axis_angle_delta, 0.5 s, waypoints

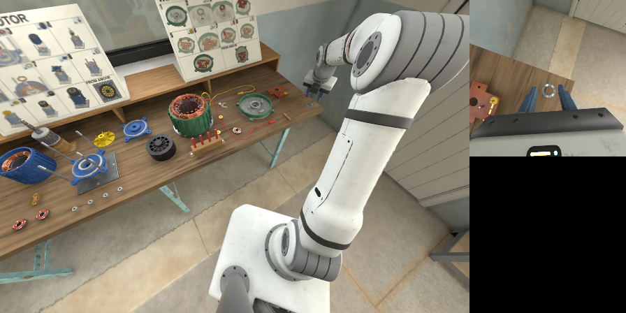R 702 0 849, 35 -13 -93, -33 -94 1, 42. Camera -10 170 1316, 51 16 -84, 29 -96 0

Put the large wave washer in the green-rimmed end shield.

position: 0.0 0.0 -3.5; rotation: 0.39 -0.92 -0.07 0.4
